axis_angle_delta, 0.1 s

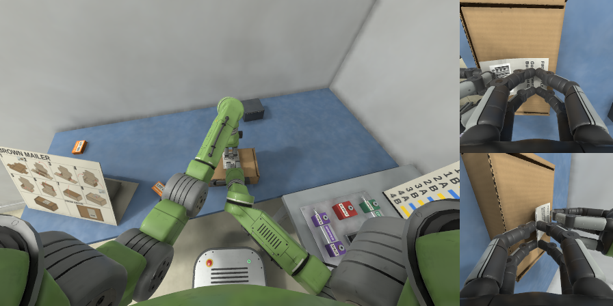R 465 -27 113, 80 4 -60, 60 2 80, 0, tips 18 -5 146, 18 6 147, -18 8 146, -18 -4 146. L 549 -20 111, -1 0 -100, 100 4 -1, 0, tips 19 5 146, 18 -8 146, -18 -7 147, -18 6 146. Base. Head -2 56. Camera 104 -4 768, 56 -2 -83, -3 -100 0

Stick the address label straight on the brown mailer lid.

right position: 0.0 0.0 -0.1; rotation: -0.03 1.00 0.03 0.9; thumb: 0.0 0.9 -0.4; index: 0.0 -1.5 -0.7; middle: 0.0 -1.2 -0.6; ring: 0.0 1.2 -0.6
left position: 0.0 -0.3 -1.7; rotation: 0.05 -1.00 0.00 0.4; thumb: 0.0 -0.2 -0.1; index: 0.0 0.4 -0.2; middle: 0.0 0.4 -0.2; ring: 0.0 -0.4 -0.2
base: 0.0 0.0 0.0
